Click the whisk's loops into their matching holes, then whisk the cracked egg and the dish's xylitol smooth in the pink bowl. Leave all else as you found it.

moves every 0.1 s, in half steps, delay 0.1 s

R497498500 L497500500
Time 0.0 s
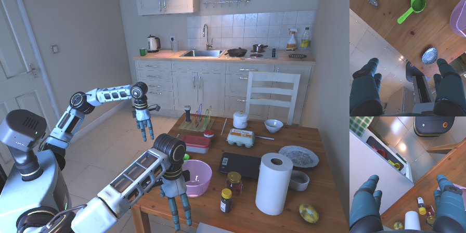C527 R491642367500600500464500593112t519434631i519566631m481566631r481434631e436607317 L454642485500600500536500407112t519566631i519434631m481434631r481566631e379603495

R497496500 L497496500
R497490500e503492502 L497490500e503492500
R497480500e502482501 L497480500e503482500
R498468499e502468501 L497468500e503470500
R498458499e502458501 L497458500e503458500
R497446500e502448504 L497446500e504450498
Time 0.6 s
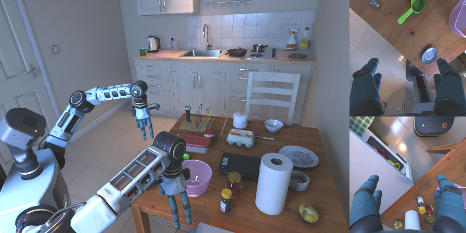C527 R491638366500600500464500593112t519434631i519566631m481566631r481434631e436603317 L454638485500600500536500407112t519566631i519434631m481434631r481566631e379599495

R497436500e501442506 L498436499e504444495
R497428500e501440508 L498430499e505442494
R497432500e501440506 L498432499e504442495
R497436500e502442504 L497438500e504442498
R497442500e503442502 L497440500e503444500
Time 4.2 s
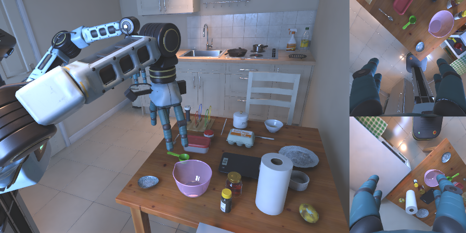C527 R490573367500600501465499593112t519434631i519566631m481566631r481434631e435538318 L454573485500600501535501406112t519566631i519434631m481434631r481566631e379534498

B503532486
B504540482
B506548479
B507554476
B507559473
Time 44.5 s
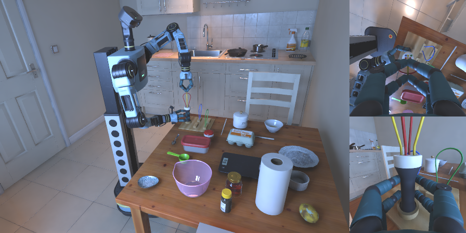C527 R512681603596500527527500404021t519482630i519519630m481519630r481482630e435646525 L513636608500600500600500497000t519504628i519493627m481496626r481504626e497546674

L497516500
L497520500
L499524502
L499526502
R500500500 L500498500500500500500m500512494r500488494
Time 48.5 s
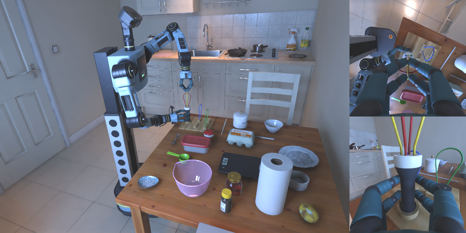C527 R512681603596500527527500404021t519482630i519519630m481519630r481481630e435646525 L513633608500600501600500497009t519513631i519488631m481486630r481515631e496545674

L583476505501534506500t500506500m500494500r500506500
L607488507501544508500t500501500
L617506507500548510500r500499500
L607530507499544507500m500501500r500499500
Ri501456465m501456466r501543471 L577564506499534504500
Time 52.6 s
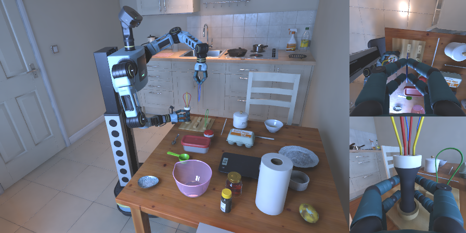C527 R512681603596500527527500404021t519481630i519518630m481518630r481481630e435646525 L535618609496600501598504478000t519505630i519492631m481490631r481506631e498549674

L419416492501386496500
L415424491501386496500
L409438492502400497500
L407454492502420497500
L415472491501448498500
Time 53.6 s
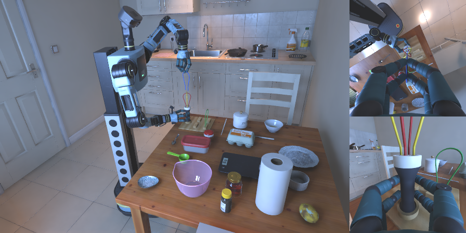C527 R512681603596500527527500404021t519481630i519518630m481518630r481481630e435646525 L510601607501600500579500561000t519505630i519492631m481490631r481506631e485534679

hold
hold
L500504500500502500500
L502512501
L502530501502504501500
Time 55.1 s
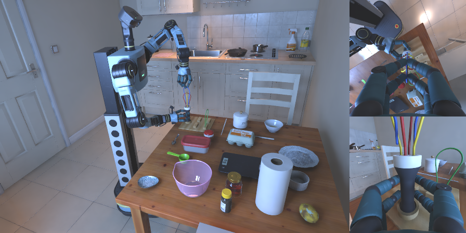C527 R512681603596500527527500404021t519481630i519518630m481518630r481481630e435646525 L510629607499600500581500559000t519505630i519492631m481490631r481506631e494541674

hold
L498502499
hold
Ri501456467m501457468r501543469 L498500499i500503498
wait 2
L498500499i500503499
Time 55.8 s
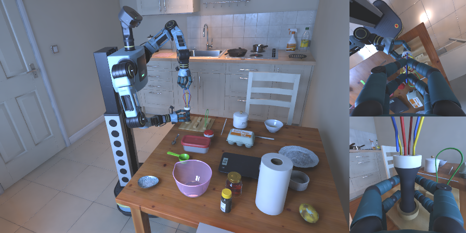C527 R512681603596500527527500404021t519481630i519518630m481518630r481481630e435646525 L510630607500600500581500559000t519505630i519491630m481490631r481506631e494541674

L498502499
L498506499
L498510499
L498514499
L498516499
L498516499
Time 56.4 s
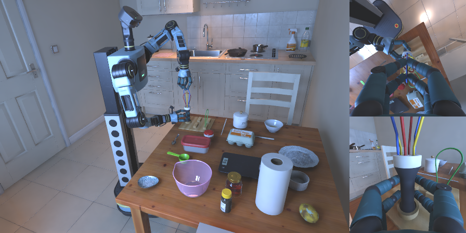C527 R512681603596500527527500404021t519481630i519518630m481518630r481481630e435646525 L510632607500600500581500559000t519505630i519491630m481490631r481506631e495542673

L497514500
L497510500
hold
hold
hold
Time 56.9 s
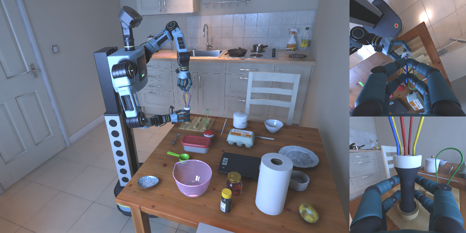C527 R512681603596500527527500404021t519481630i519518630m481518630r481481630e435646525 L510634607500600500580500559000t519505630i519491630m481490631r481506631e495543673

hold
Lt500499499i500503499m500504498r500496498
Lt500504500i500499500m500500499r500501499
Lt500509501i500495501m500496500r500507500
Lt500509501i500494501m500495500r500508500
Lr500507500
Lt500503500i500497500
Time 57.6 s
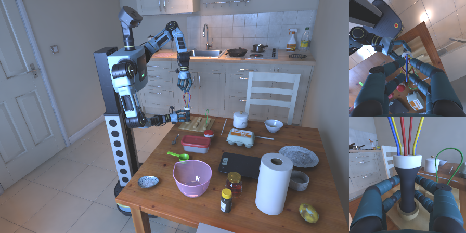C527 R512681603596500527527500404021t519481630i519518630m481518630r481481630e435646525 L510634607500600500581500559011t519514631i519486631m481486631r481513631e495543673

hold
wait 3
L497494498498500499500
Ri501457468m501457469r501544469 L497488498
Ri501457468m501457469r501544469 L494484498
Ri501457468m501457469r501544469 L496488499
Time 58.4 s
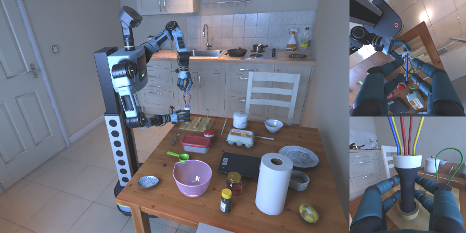C527 R512681603596500527527500404021t519481630i519518630m481518630r481481630e435646525 L510633607500600500581500559014t519515631i519485631m481485631r481515631e495542673

Ri501457468m501457469r501544469 L496492499500502500500
Ri501457468m501457469r501544469
Ri501457468m501457469r501544469 L498498499
Ri501457468m501457469r501544469
Ri501457468m501457469r501544469
hold
Lt500492499i500509499m500509499r500491499
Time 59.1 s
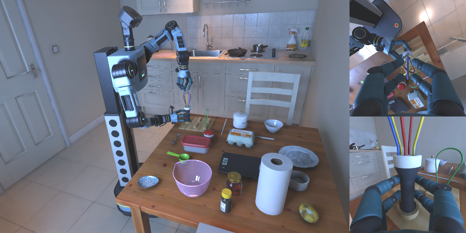C527 R512681603596500527527500404021t519481630i519518630m481518630r481481630e435646525 L510632607500600500581500559013t519515631i519485631m481485631r481515631e495542673

Lt500480493i500518492m500518492r500482492
Li500518492m500518492r500482492
Li500513493m500513493r500487493
Li500513492m500512492r500488492
hold
Lm500512492
Ri501457468m501457469r501544469 Lm500513492r500487492
Ri501457468m501457469r501544469 Li500514492m500513492r500487492
Ri501457468m501457469r501544469
Ri501457468m501457469r501544469
Ri501457468m501457469r501544469
Rt499530484i501457468m501457469r501544468
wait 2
L498502499
L498508499
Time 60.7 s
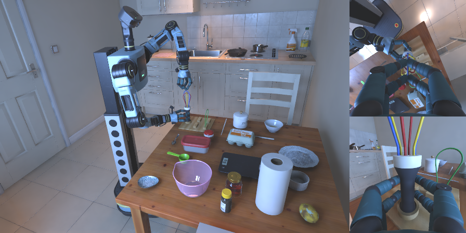C527 R512681603596500527527500404021t518481630i519518630m481518630r481481630e435646525 L510632607500600500581500559000t519504629i519493628m481495627r481505627e495542673

L498512499
L497514500
L497514500
L497514500
L497516500
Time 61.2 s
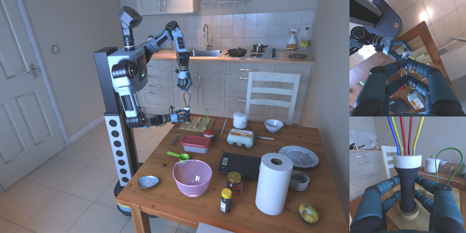C527 R512681603596500527527500404021t518481630i519518630m481518630r481481630e435646525 L510634607500600499581500559000t519504629i519493628m481496626r481504626e495543673

L499520502m500513492r500487492
L499524502m500512493r500488493
L499526502
L499528502
R500500500 L499498502502500501500m500511495r500487494
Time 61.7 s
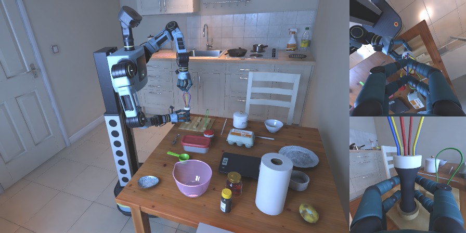C527 R512681603596500527527500404021t518481630i519518630m481518630r481481630e435646525 L510635606501600498581500559000t519504629i519493628m481496623r481504623e496543673

Lm500513494r500487494
hold
Lr500486493
Lm500513494r500488494
Lm500512494
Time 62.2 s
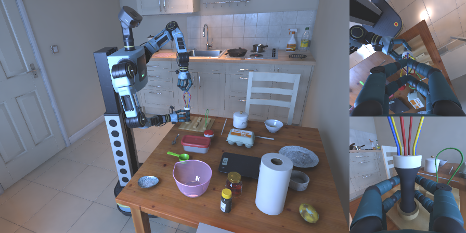C527 R512681603596500527527500404021t518481630i519518630m481518630r481481630e435646525 L510635607501600499581500559000t519504629i519493628m481496625r481504625e495543673

L496502502502500501500t500501502i500498503m500487506r500508506
L493502502503500502500t500501503m500487506r500508506
Lt500501502m500487505
L494502501503500502500i500502501r500509504
L497500500i500504500m500497501
Lt500499500i500505500m500498501
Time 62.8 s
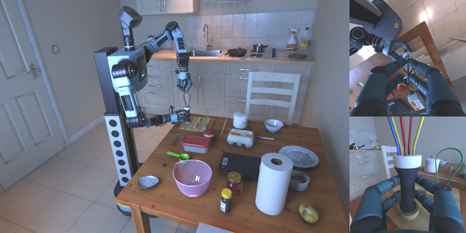C527 R512681603596500527527500404021t518481630i519518630m481518630r481481630e435646525 L510635607499600500581500559000t519505631i519491631m481483631r481513631e496543672

Lt500497499i500504498m500503499r500495498
Lt500494497i500508496m500508497r500490496
Lt500496498i500504497m500505498r500493498
hold
hold
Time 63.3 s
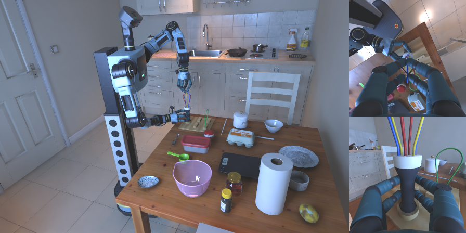C527 R512681603596500527527500404021t518481630i519518630m481518630r481481630e435646525 L510635607499600501581500559000t519505631i519492631m481488629r481509630e496543672

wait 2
L497498500
L497496500
L498494499
L498492499
L498492499t500498499
L498492499
Li500504499
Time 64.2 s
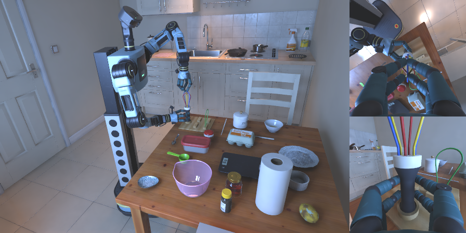C527 R512681603596500527527500404021t518481630i519518630m481518630r481481630e435646525 L510634607499600501581500559000t519505631i519492631m481488629r481508630e495543673

hold
hold
Li500504498
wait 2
L497492500t500500499i500502499m500499501r500501500
L500482500t500507500i500495500m500496501r500506501
L509472492500508500500t500515501i500488501m500493502r500511502
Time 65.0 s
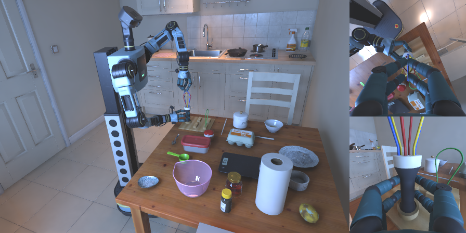C527 R512681603596500527527500404021t518481630i519518630m481518630r481481630e435646525 L510632607499600500581500558002t519509631i519490631m481486630r481510630e495543673

L525466482500520503500t500516500i500487500m500492501r500512501
L550470463500540503500t500511500i500490500r500509501
L575480448499560504500t500504500
L594488434499574504500i500498500
L606496426498584506500t500499500
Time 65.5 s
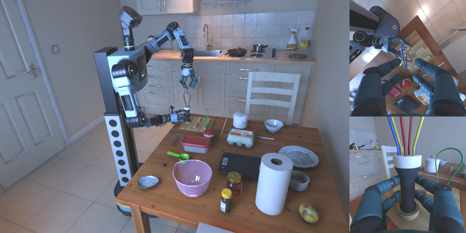C527 R512681603596500527527500404021t518481630i519518630m481518630r481481630e435646525 L522627599496600501595503530027t519522631i519478631m481479631r481521631e499546668

L610498424498588506500i500501500
L611502422498588506500
L604512427498584503500
L591528434498574503500
L567558451497556500500
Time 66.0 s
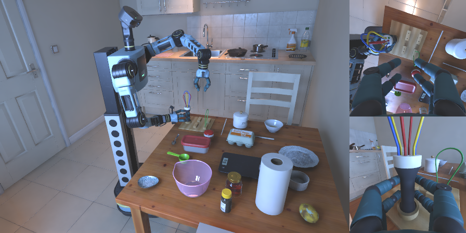C527 R512681603596500527527500404021t518481630i519518630m481518630r481481630e435646525 L542630585492600503596508475025t519521631i519479631m481479631r481521631e506558648

L542590470498538499500
L520614485
L507624495
L500608497
L497582500
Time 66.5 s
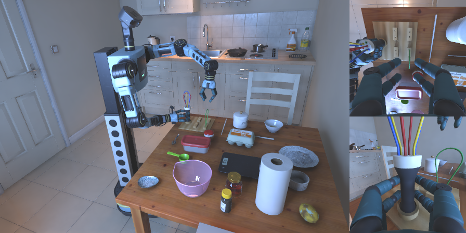C527 R512681603596500527527500404021t518481630i519518630m481518630r481481630e435646525 L546648582492600504593509463025t519521631i519479631m481479631r481521631e507572640

L497550500
hold
Rt501530484i500457469m500457470r500544467
hold
hold
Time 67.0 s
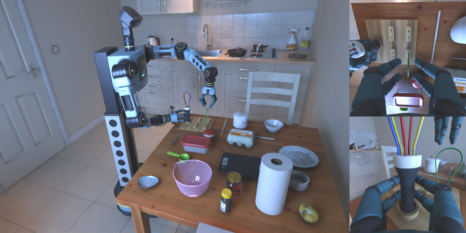C527 R512681603596500527527500404021t519481630i519518630m481518630r481481630e435646525 L546655582493600504593508463025t519521631i519479631m481479631r481521631e508575639

hold
L497504500t500495500i500505500m500504500r500495500
L497508500498502499500
L497518500t500495500r500495500
L497526500t500495500i500505500m500504500r500495500
L497528500498502499500t500495500i500505500m500504500r500495500
L497526500t500495500m500504500r500495500
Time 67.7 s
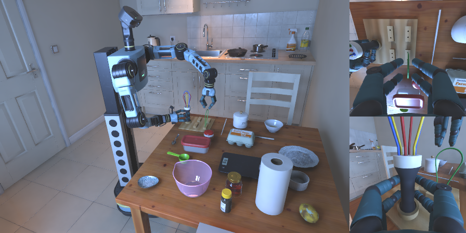C527 R512681603596500527527500404021t519481630i519518630m481518630r481481630e435646525 L546658582494600503592507462012t519514631i519485631m481483631r481515631e508577639

Lt500495500i500505500m500504500r500495500
Lt500495500i500505500m500504500r500495500
L499502502t500495500i500505500m500504500r500495500
Lt500495500i500505500m500504500r500495500
Lt500497500i500504500m500504500r500496500
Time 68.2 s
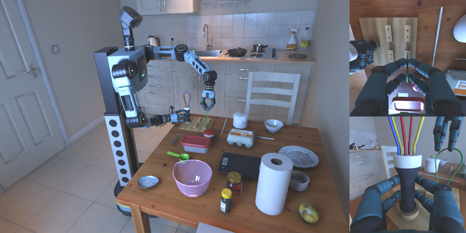C527 R512681603596500527527500404021t519481630i519518630m481518630r481481630e435646525 L546660582494600503592506462000t519507631i519492631m481489631r481508631e508578639

Lt500499499i500502499m500501500r500497499
L497496500t500497498i500505497m500504498r500495497
L500490500
L500478500
L500460500e499472502
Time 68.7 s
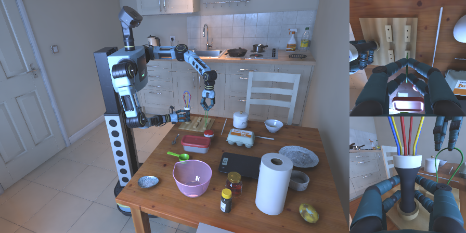C527 R512681603596500527527500404021t519481630i519518630m481518630r481481630e435646525 L546659582494600503592506462000t519506631i519493631m481490631r481506631e508578639

L500432500
L498404499
L497374500
L497354500
L496342502
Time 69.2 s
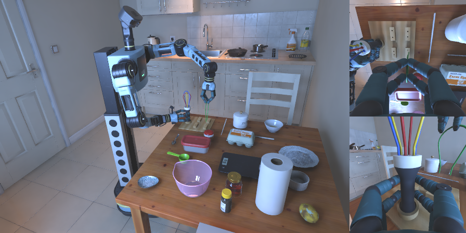C527 R512681603596500527527500404021t519481630i519518630m481518630r481481630e435645525 L546641582495600502592506462000t519506631i519493631m481490631r481506631e507567642

L492340507500504500500
L478348518498516499500
L458364533498528499500t500498499
L437382550497544498500
L420398564497556498500
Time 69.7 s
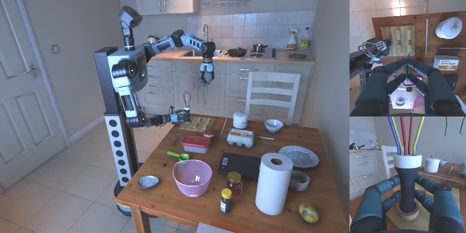C527 R512681603596500527527500404021t519481630i519518630m481518630r481481630e435645525 L542613586497600502587504451000t519506631i519493631m481490631r481506631e504553650

L411410572495562496500
L405420577497562498500i500504499e459456608
L402436578497552498500
L403454576498538499500
L418474565500524500500
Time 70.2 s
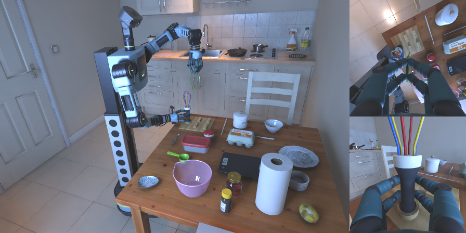C527 R512681603596500527527500404021t519481630i519518630m481518630r481481630e435646525 L523598601501600499563499422000t519506631i519493631m481490631r481506631e496544672

L437488550
L461496530i500503498
L479500514t500498499
hold
hold
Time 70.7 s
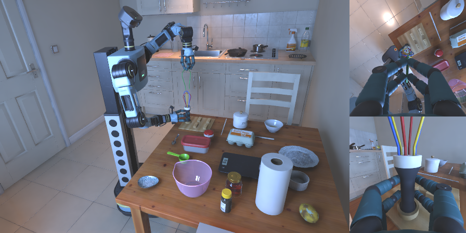C527 R512681603596500527527500404021t519481630i519518630m481518630r481481630e435646525 L517597606500600500560500420000t519506631i519493631m481490631r481506631e493544679

hold
hold
hold
hold
hold
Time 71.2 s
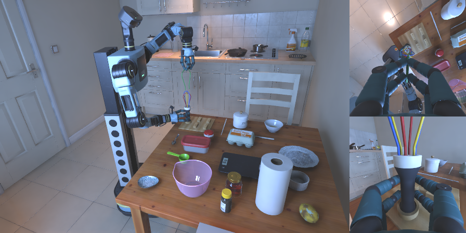C527 R512681603596500527527500404021t519481630i519518630m481518630r481481630e435646525 L517597606500600500560500420000t519506631i519493630m481490631r481506631e493544679

L498502499502498501500
L498504499503494502500
L498514499505490504500
L498526496506488505500
L498548496506490505500
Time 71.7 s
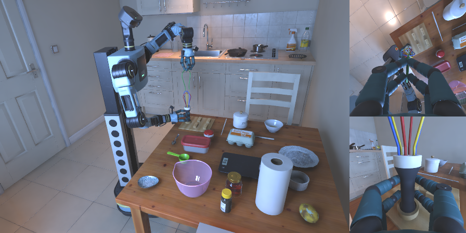C527 R512681603596500527527500404021t519481630i519518630m481518630r481481630e435646525 L517599606498600502563503422000t519506631i519493630m481490631r481506631e494544678

L498566496505492504500
L498582499
L497592500
L497594500e517526495
L497592500
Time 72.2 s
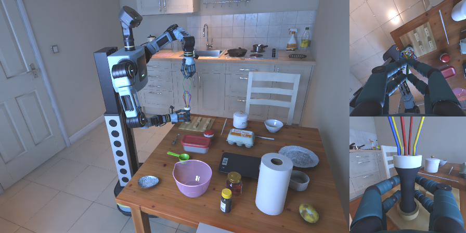C527 R512681603596500527527500404021t519481630i519518630m481518630r481481630e435646525 L517614606496600504566506425000t519506631i519493630m481490631r481506631e497549676

L497582500
L497568500
L497550500
L496532499
hold
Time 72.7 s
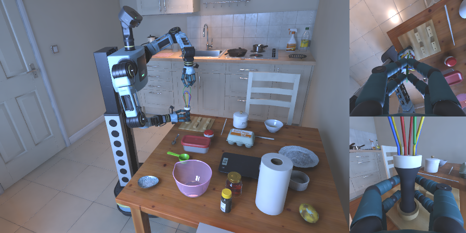C527 R512681603596500527527500404021t519481630i519518630m481518630r481481630e435646525 L517627606496600504565505425000t519506631i519493630m481490631r481506631e500553675

hold
hold
hold
L501500498502502501500
L501500498504506501500
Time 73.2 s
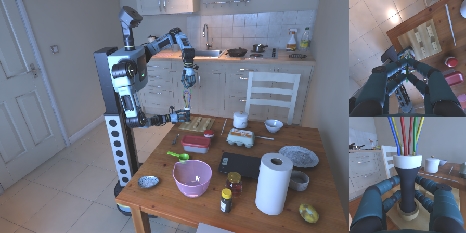C527 R512681603596500527527500404021t519481630i519518630m481518630r481481630e435646525 L516628606496600504565506424000t519506631i519493630m481489631r481506631e500554675

L502500497506508502500
L501500496506508502500
L500500497503506502500
hold
hold
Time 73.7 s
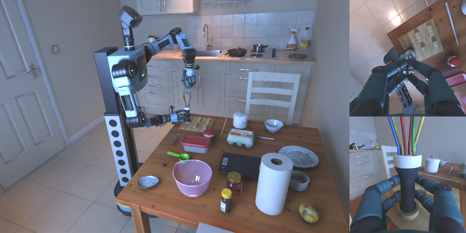C527 R512681603596500527527500404021t519481630i519518630m481518630r481481630e435646525 L517628606495600507562509422000t519506631i519493630m481489631r481506631e501554673

Rt500530483i500457470m500458471r500544466
hold
hold
hold
L497502498502502501500
L497504498
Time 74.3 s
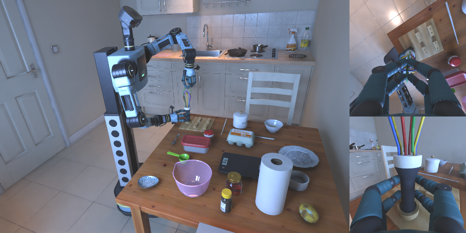C527 R512681603596500527527500404021t519482630i519519630m481519630r481481630e435646525 L517629606494600507561509422000t519506631i519493630m481489631r481506631e501554673

L497508498
L498512499
L497514500
L497516500
L497514500
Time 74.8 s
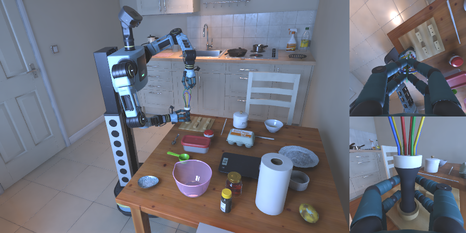C527 R512681603596500527527500404021t519482630i519519630m481519630r481481630e435646525 L517631606494600507561510421000t519506631i519493630m481489631r481506631e502555672

L498510499
hold
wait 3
Lt500500499i500502499m500503499r500497499
Lt500504500i500498500m500500499r500502500
Lt500509500i500493500m500497500r500507500
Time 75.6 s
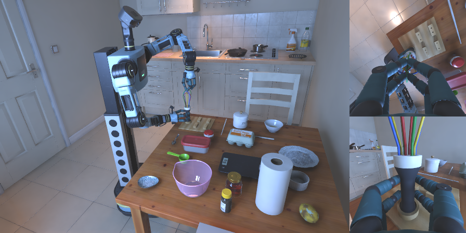C527 R512681603596500527527500404021t519482630i519519630m481519630r481481630e435646525 L517632606494600507561510421000t519506630i519493630m481489631r481506631e502555672

Lt500509501i500492501m500496501r500508501
Lm500496501r500507500
Lr500504500
hold
Lt500499500
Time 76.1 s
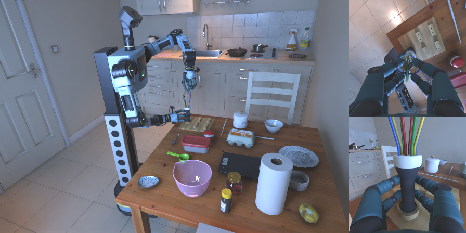C527 R512681603596500527527500404021t519482630i519519630m481519630r481481630e435646525 L517632606494600507561510421015t519516631i519485631m481485631r481515631e502555672

L496496502495500496500
L493488505488500490500
L493486505484500488500
L493488505488500490500
hold
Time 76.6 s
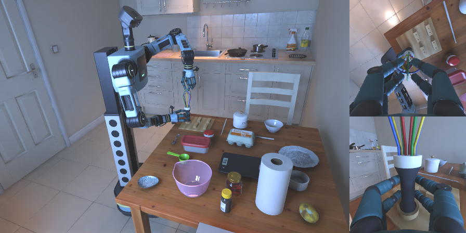C527 R512681603596500527527500404021t519482630i519519630m481519630r481481630e435646525 L516631606500600501561501421014t519515631i519485631m481485631r481515631e500555677

hold
hold
hold
Lt500483494i500517493m500518492r500482492
Lt500480493i500518492
Lt500484494i500518492m500517492r500482492
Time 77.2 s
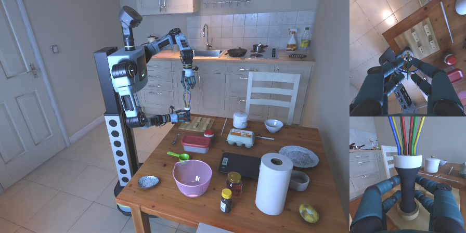C527 R512681603596500527527500404021t519482630i519519630m481519630r481481630e435646525 L516630606500600500561500421000t519504628i519493628m481494628r481506628e499555678

Li500514492m500512492r500487492
Li500514492
Lm500512492
Lm500513492r500487492
Li500514492
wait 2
L498502499
L498506499
L498510499
L498514499
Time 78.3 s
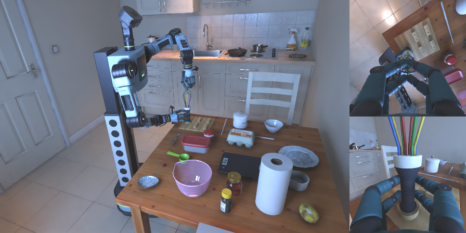C527 R512681603596500527527500404021t519482630i519519630m481519630r481481630e435646525 L516631606500600500561500421000t519503628i519493628m481494627r481505627e500555678

L497514500
L497516500
L499516502r500489493
L499520502
L499524502m500512493
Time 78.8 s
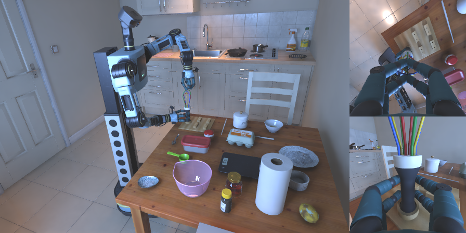C527 R512681603596500527527500404021t519482630i519519630m481519630r481481630e435646525 L516633606500600499561499421000t519503628i519493628m481495625r481503624e500556678

L499526502
L500500500
L499496502m500514493r500489495
Lr500487494
Lm500514493r500488494
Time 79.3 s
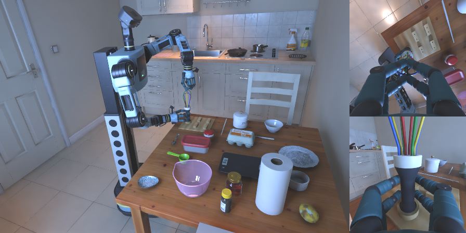C527 R512681603596500527527500404021t519482630i519519630m481519630r481481630e435646525 L517633606500600499561500421000t519503628i519493628m481495625r481503624e500556678

Lm500513494r500489495
Lm500513493
Lt500501503i500498503m500489506r500508507
L497502500501500498500t500502503m500487506
L496502502m500487505r500508506
Li500503501m500493502r500509504
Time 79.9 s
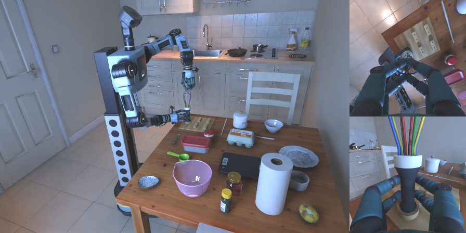C527 R512681603596500527527500404021t519482630i519519630m481519630r481481630e435646525 L516633606500600500561500421000t519505631i519490631m481487630r481508629e500556678

Lt500499500i500504500r500505501
Lt500500499i500503500r500502501
Lt500496498i500505497m500506498r500495498
Lt500494497i500508496m500509497r500491497
hold
